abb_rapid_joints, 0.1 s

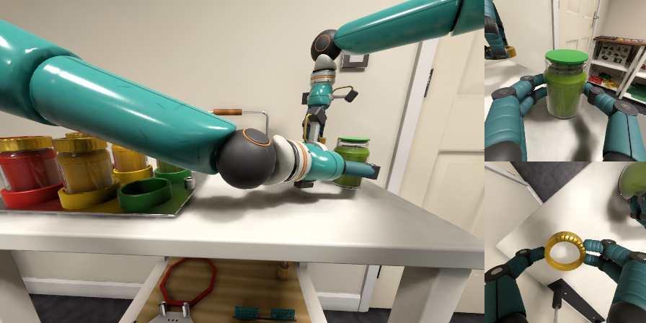R joints 108 86 -75 90 100 -88 -97, 553 -373 868, 1 1 -100, -59 81 0, 50, tips 0 -35 135, 12 31 131, -12 32 131. L joints 111 18 -98 96 146 29 29, 404 -321 845, 19 -97 -15, -98 -19 -1, 51, tips 0 33 144, 12 -35 146, -12 -35 146. Torso joints 356. Base. Camera 180 -29 927, 92 -31 -25, -32 -95 0
T_ROB_R: MoveAbsJ [107.8,85.5,-74.5,89.8,99.6,-88.0,-96.5], vmax, fine, tool0;
T_ROB_R: g_MoveTo 49.8;
T_ROB_R: Set_thumb [0.0,-35.3,134.9];
T_ROB_R: Set_index [11.5,31.4,130.9];
T_ROB_R: Set_middle [-11.5,31.8,131.0];
T_ROB_L: MoveAbsJ [111.4,18.1,-97.8,96.5,145.8,28.8,29.3], vmax, fine, tool0;
T_ROB_L: g_MoveTo 50.8;
T_ROB_L: Set_thumb [0.0,32.9,144.3];
T_ROB_L: Set_index [11.5,-34.8,146.4];
T_ROB_L: Set_middle [-11.5,-35.0,146.4];
Set_torso [355.6];
Set_base [0.0,0.0,0.0];

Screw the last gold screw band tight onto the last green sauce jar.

T_ROB_R: MoveAbsJ [110.0,90.8,-72.9,99.8,102.3,-90.7,-111.8], vmax, fine, tool0;
T_ROB_R: g_MoveTo 34.8;
T_ROB_R: Set_thumb [0.0,-24.1,132.1];
T_ROB_R: Set_index [11.5,23.7,128.6];
T_ROB_R: Set_middle [-11.5,24.3,128.4];
T_ROB_L: MoveAbsJ [110.9,18.0,-97.8,96.3,145.5,28.7,29.3], vmax, fine, tool0;
T_ROB_L: g_MoveTo 35.8;
T_ROB_L: Set_thumb [0.0,-10.2,123.5];
T_ROB_L: Set_index [11.5,2.3,134.4];
T_ROB_L: Set_middle [-11.5,2.4,134.0];
Set_torso [357.4];
Set_base [0.0,0.1,0.0];
